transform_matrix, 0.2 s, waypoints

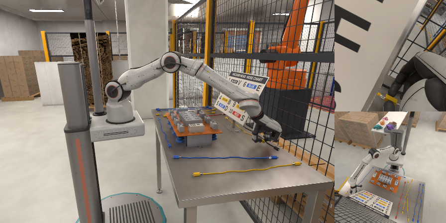R 778 -359 898, 5 17 -98, 98 -20 2, 1, tips 24 49 154, 26 81 156, 9 62 99, -14 58 88, -30 56 80. Base. Camera 0 -1152 1368, 28 92 -28, 96 -30 -1
matrix: 0.191 0.980 0.051 0.778 0.966 -0.197 0.168 -0.359 0.174 0.017 -0.985 0.898; gripper: 0.001; thumb: 0.024 0.049 0.154; index: 0.026 0.081 0.156; middle: 0.009 0.062 0.099; ring: -0.014 0.058 0.088; little: -0.030 0.056 0.080
base: 0.000 0.000 0.000

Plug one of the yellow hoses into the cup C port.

matrix: 0.261 0.960 0.103 0.758 0.947 -0.275 0.164 -0.372 0.186 0.055 -0.981 0.919; gripper: 0.000; thumb: 0.025 0.052 0.154; index: 0.026 0.077 0.155
